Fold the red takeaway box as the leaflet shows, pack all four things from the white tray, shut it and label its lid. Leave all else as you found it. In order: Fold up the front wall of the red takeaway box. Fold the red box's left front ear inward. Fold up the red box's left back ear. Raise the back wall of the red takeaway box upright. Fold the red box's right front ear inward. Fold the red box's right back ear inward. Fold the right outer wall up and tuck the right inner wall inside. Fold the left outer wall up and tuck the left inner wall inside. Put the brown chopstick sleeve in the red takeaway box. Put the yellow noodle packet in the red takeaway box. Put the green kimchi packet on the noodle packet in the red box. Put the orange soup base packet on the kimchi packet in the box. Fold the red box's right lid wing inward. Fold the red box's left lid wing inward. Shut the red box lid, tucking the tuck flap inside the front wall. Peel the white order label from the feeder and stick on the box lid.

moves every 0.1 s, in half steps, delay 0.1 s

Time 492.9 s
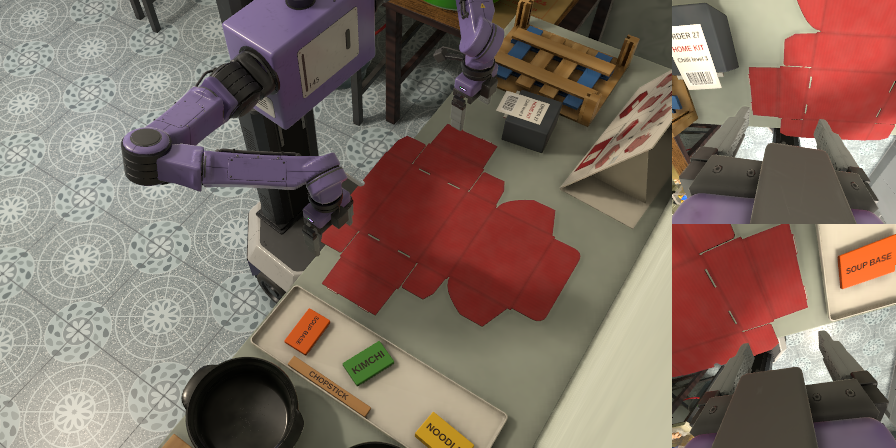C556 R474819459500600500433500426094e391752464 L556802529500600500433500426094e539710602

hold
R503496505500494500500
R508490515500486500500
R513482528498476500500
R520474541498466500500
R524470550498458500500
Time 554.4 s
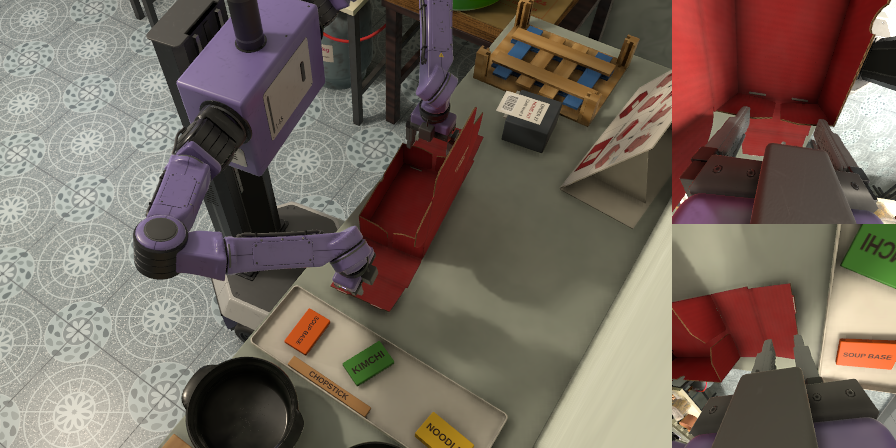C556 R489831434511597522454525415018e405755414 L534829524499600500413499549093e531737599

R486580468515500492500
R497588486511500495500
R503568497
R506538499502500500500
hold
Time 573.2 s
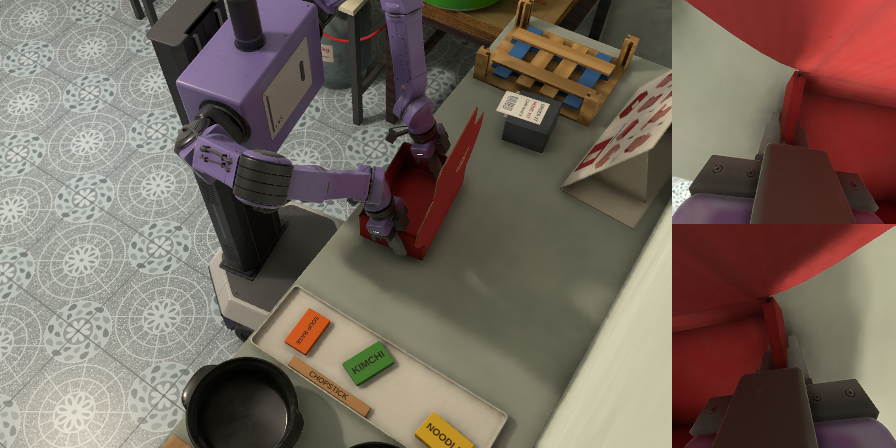C556 R515845465534592482454500411014e452736435 L542845518536592482454500411014e510721565

hold
hold
hold
R507506494500500498522 L507518494500500498518
R507490494 L507506494
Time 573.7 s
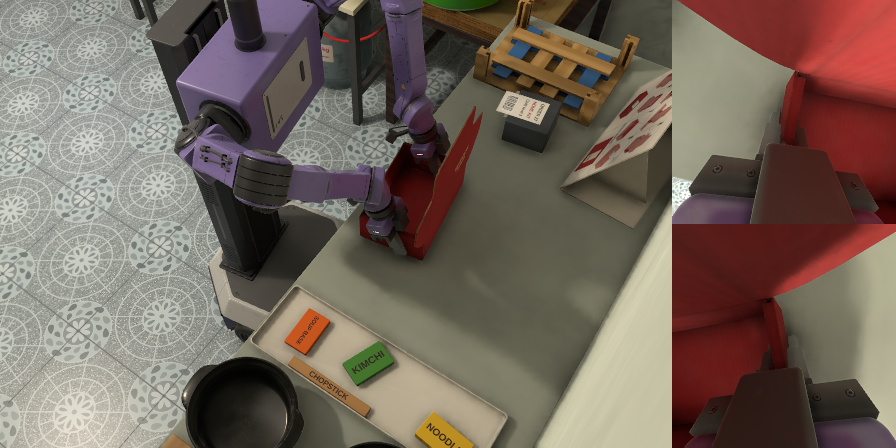C556 R515845465534592482454500411014e452736435 L542845518536592482454500411014e510721565

R503460495503500503500 L506486492
R498426499507500511500e454464496 L507462494
R489396505511500520500e439460492 L505430495
R479388507514500524500e438466488 L501412498
R473404500513500522500e441478485 L500432500
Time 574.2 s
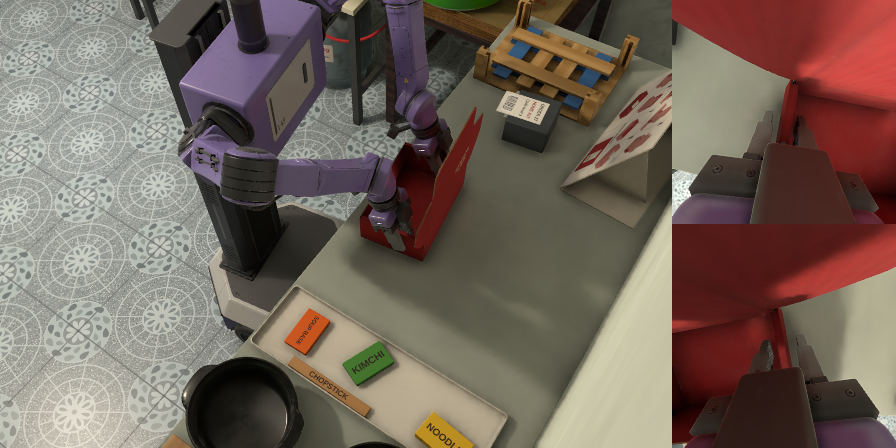C556 R514833465527595486453500412036e445731434 L543838517536591482454500411032e508718569

R468432485510500518503 L500468500
R455464455507502513500
R438482428506504507510
R423490407503506503500e388530450
R415492401503506503500e378544450
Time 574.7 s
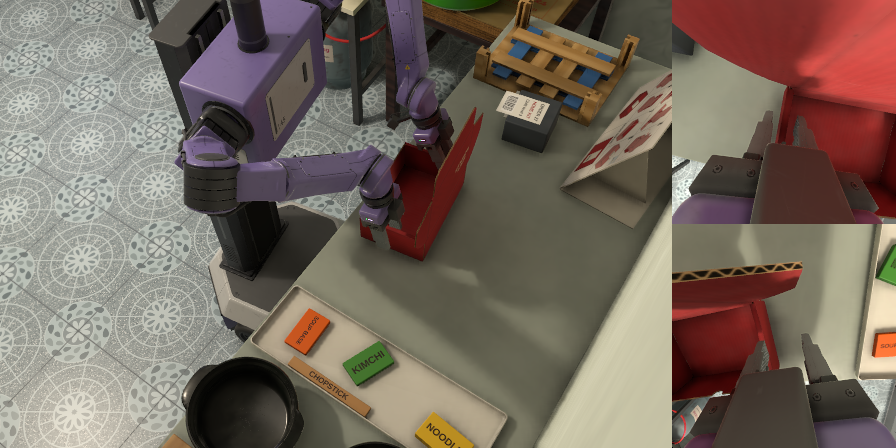C556 R505821456517598492452501412049e430729429 L543832518536591481454500411032e507715576

R414494397501506504500e373558458
R414496397501506504500e371574464
R416496396501506504500e369612465
R416494396501506504500e371664468
R416494396501506504500e391710482
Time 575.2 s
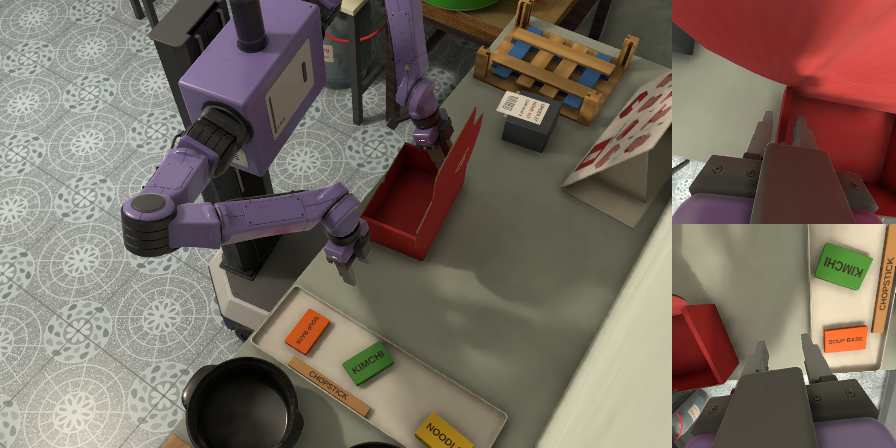C556 R487819434515599493448502415049e402744419 L543832518536591481454500411032e507714576

R416496396501506504500e417714505
R416496396499506504500e438672525
R411498393499508506500e447616535
R411496393499508506500e455576535
R417498398499508506500e460548532
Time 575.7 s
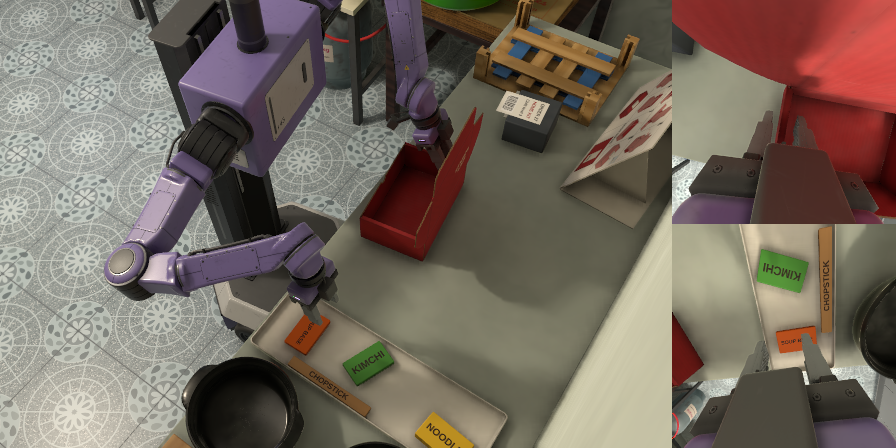C556 R470817411513599494445502417049e383784419 L543832518536591481454500411032e507715576

R431512415e471532525
R448528436499504504500
R469540462
R485540481
R494532493
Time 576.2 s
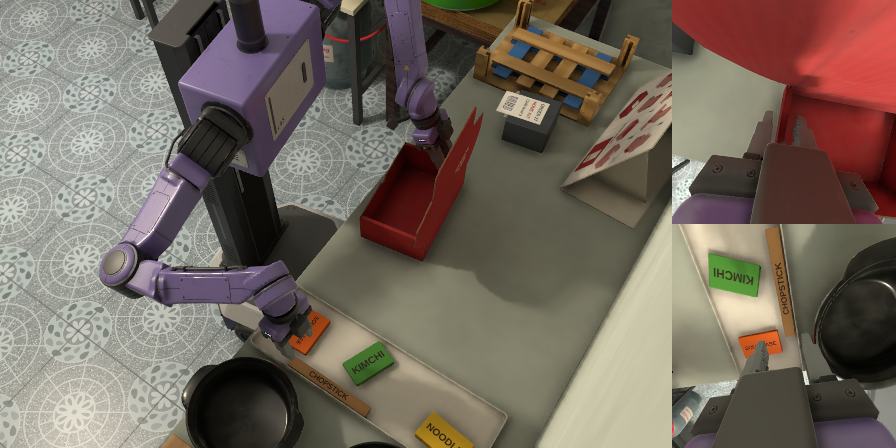C556 R458822396511599493442501418049e376793425 L543832517536591481454500411032e507715576

R498520499
hold
hold
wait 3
R498500500 L499500502
R497498503 L497498503
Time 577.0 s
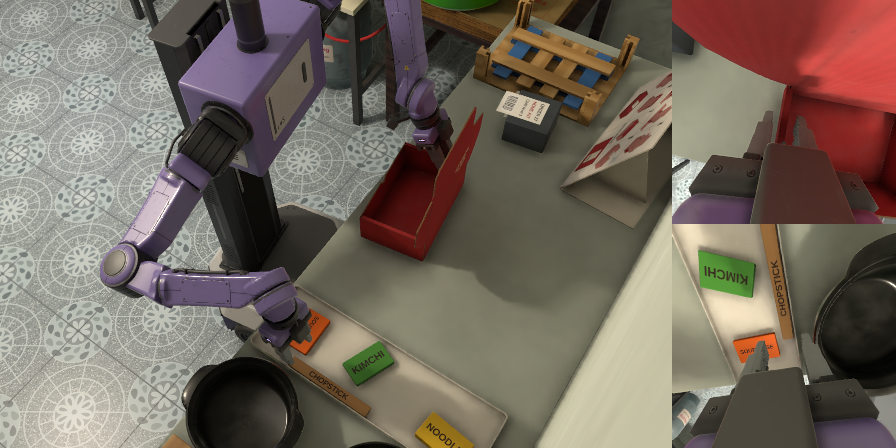C556 R457825395511599493442500419049e376794426 L543832518536591481454500411032e507715576

R497498503 L497498503
hold
hold
hold
R511510493499500504468
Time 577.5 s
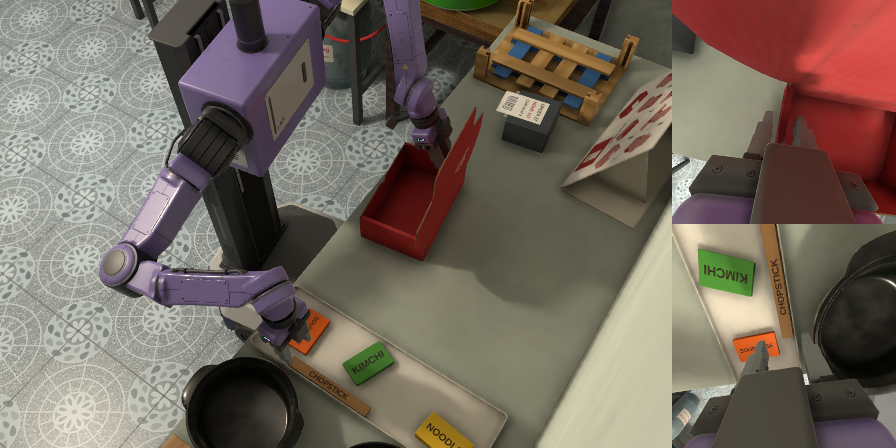C556 R457825396511599493442500419049e375795426 L543831518536591481454500411032e506714576

R524522486498500509500
R540538476495502514500
R551550472494502518500
R556556466492502520500
R553556465492502520500
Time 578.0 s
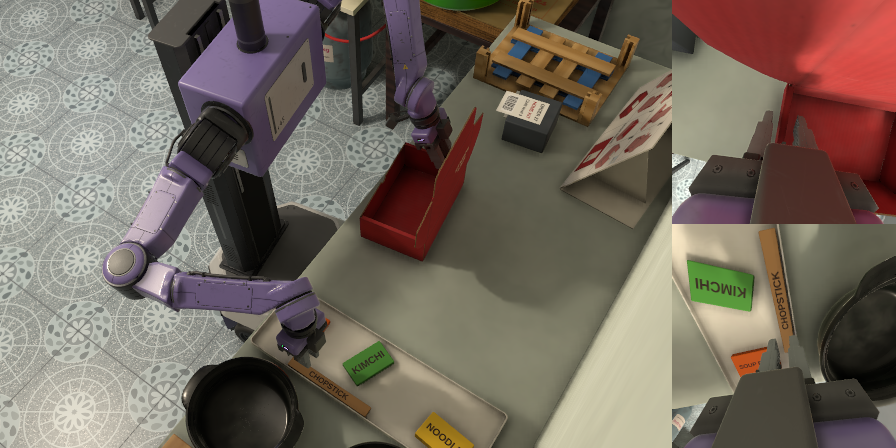C556 R464832392501600491442493419017e381785420 L543831518537591481454500411032e506714576

R546552469492502518500
R538548477493500514500
R526544488
R513538495
R503528497
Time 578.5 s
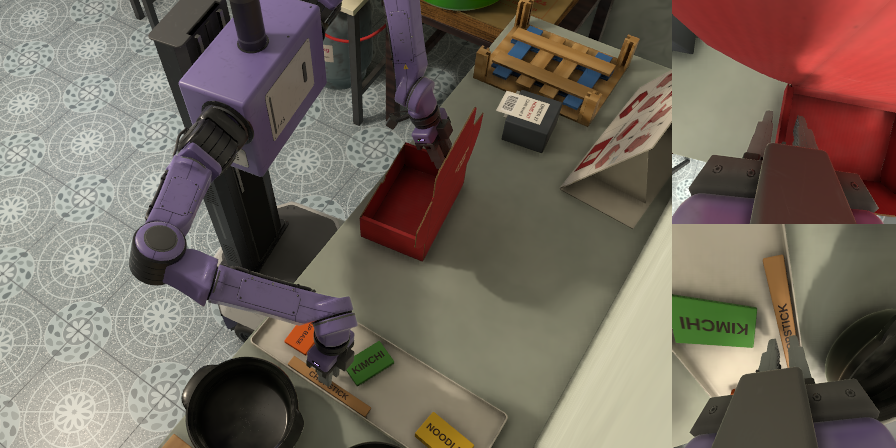C556 R473843387490598486443482420017e401759414 L543831518536591481454500411032e506714576

R500518500
hold
hold
hold
hold
R500504500
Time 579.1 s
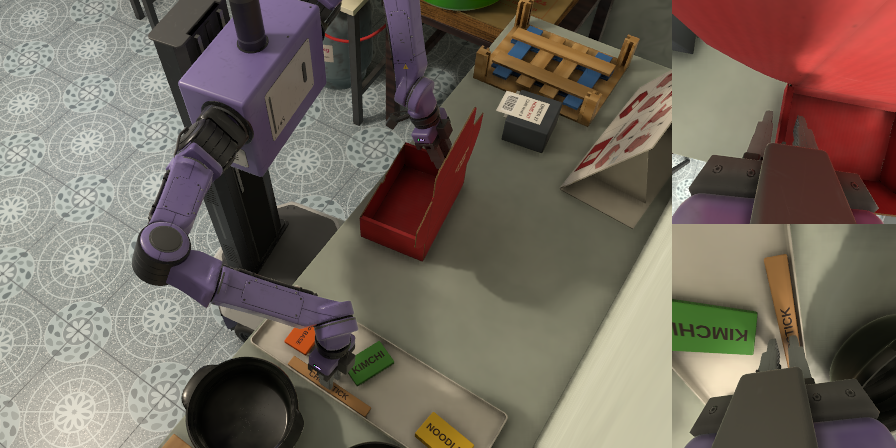C556 R473846387490598486443483420017e403759414 L543831518536591481454500411032e506714576

hold
hold
R500504500 L500500500
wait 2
R500504502
R503504503
R505504505
R506504509
R507504511
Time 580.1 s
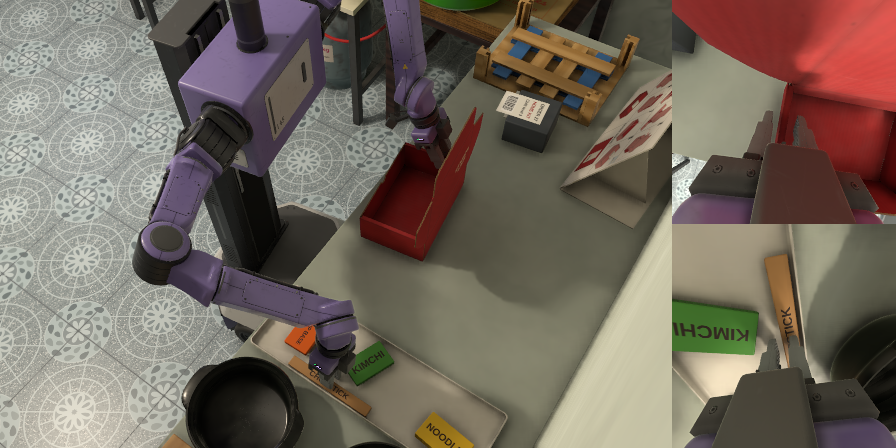C556 R473846387490598485443482420017e404759414 L542831518537591481454500411032e506714576

R507504511
R507504511
R507502511
R504496507
R503490503503500497500
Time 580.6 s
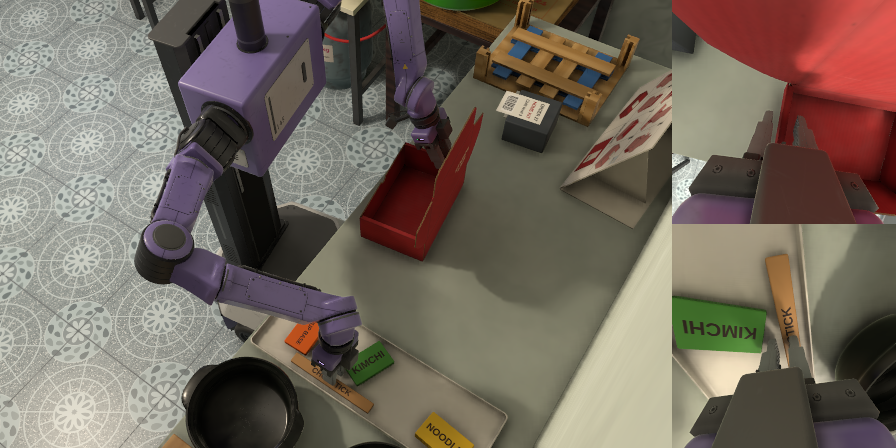C556 R474846389490598485443482420017e405758414 L543831518536591481454500411032e506714576

R499486496504500489500
R496486491507500478508
R491488490507498470500
R493490487509498467516
R496494491507498476500
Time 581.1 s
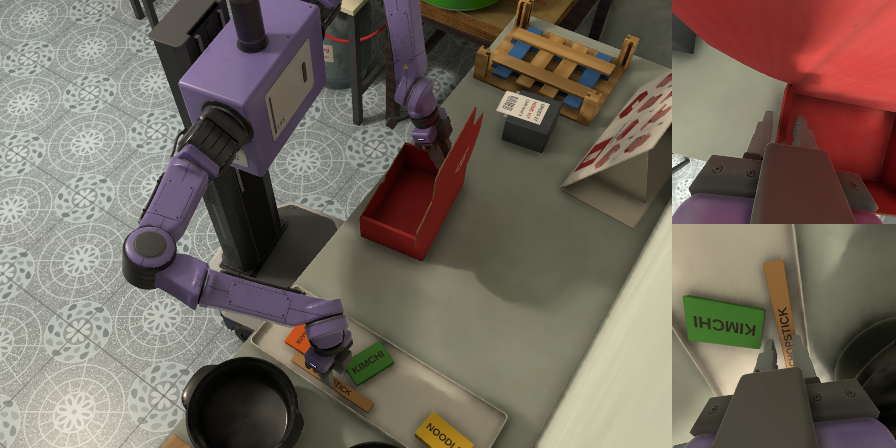C556 R474843388503599490441494419033e396764414 L543831518536591481454500411032e506714576

R499498496503500487500
hold
hold
hold
hold
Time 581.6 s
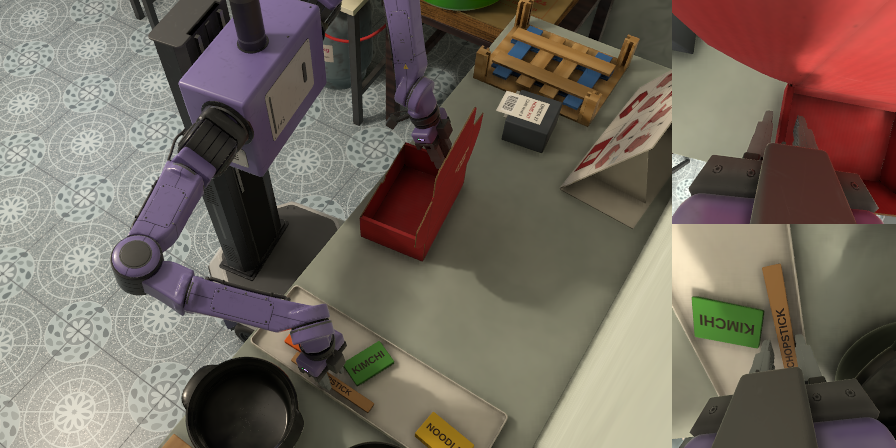C556 R474843387512599492441500419033e388773416 L543831518536591481454500411032e506714576

R500504498500500500497
R501510498500500500496
R501518498
R500522500
R500518500
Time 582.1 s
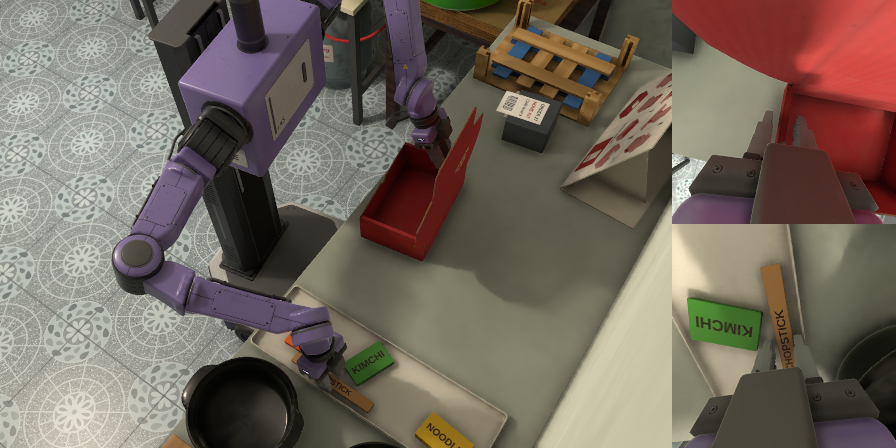C556 R474845387511599492442500419029e389772416 L543831518536591481454500411032e506714576

hold
hold
R500500500500500500497
R500500500500500500496
hold
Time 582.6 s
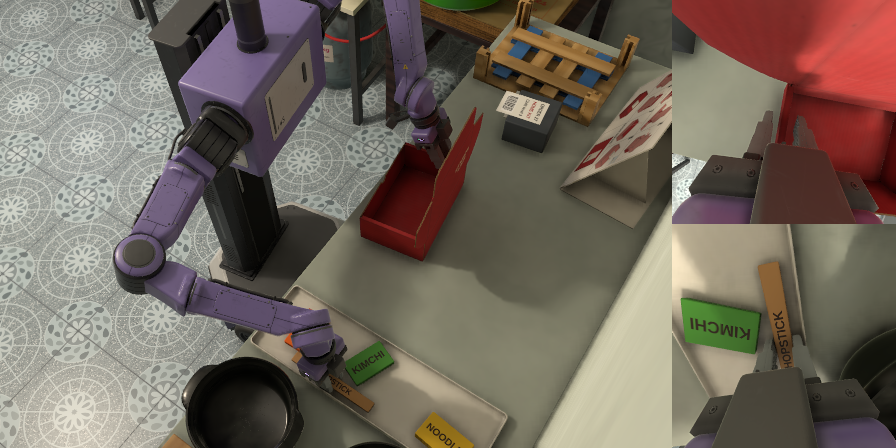C556 R474847387512599492441500419025e390771415 L543831518536591481454500411032e506714576

R498500500500500500497
hold
hold
hold
hold
R500500500500500500496
R500500500500500500509
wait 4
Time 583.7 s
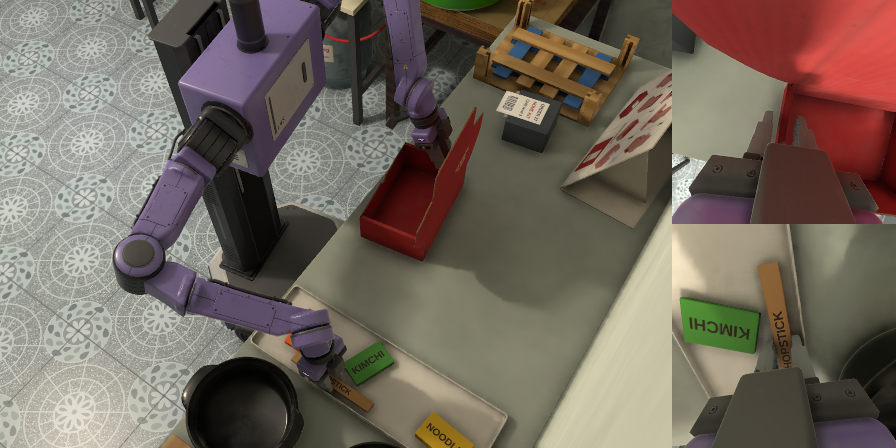C556 R473847387512599492441500419024e390771416 L543831518536591481454500411032e506714576

R500476502
R500450502
R502420508500498500500
R504406518500494500500
R508404541500484500500
R513412567500474502500
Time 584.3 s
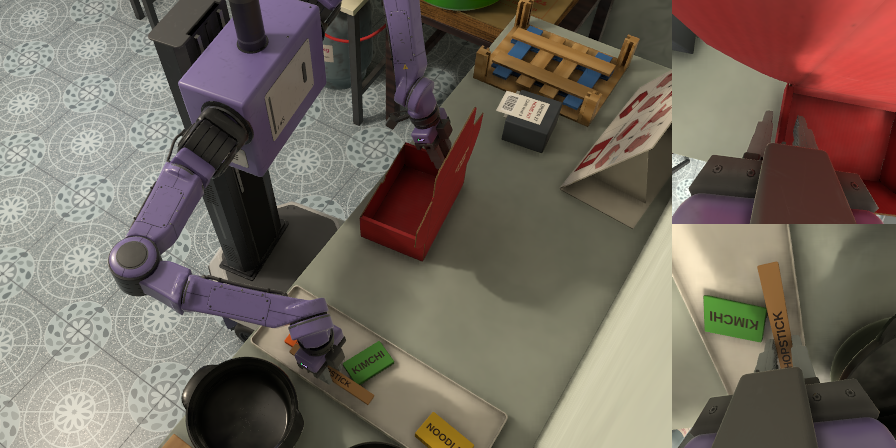C556 R474835388512599492442501418024e387774416 L543831518536591481454500411032e506714576

R517434592500464502500
R521456608500458502500
R521476616500456500500
R521488618500454500500
R521492616500454500500
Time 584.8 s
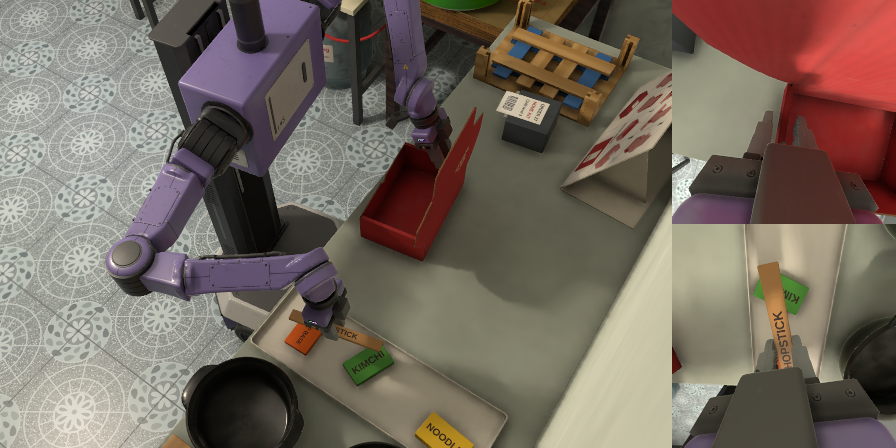C556 R477822407513599495465500406024e387774417 L543831518536591481454500411032e506714576

R522494614502454500500
R522496610502454500500
R523498606502454501500
R525498597502454501500
R527498590502454500500e548440495
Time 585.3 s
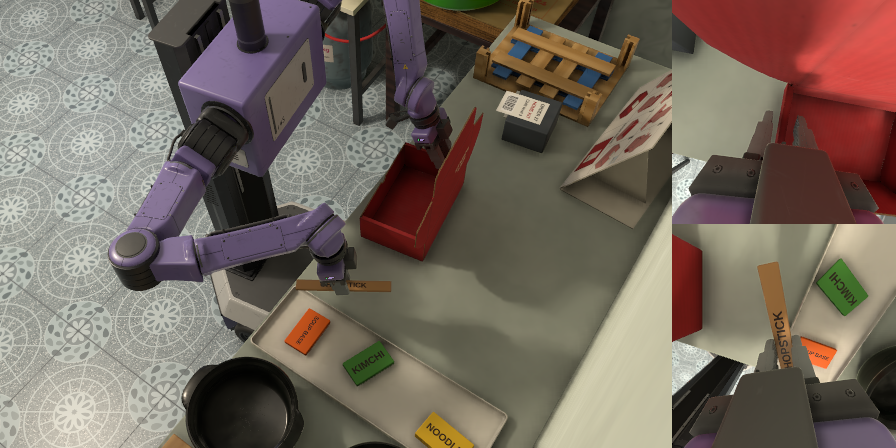C556 R481820431514599499498500400024e391765415 L543831518536591482454500411032e506714576

R528498584502454500500e551448496
R526498576502454500500
R527500572500454500500
R527500570500454500500
R531502571502454500500
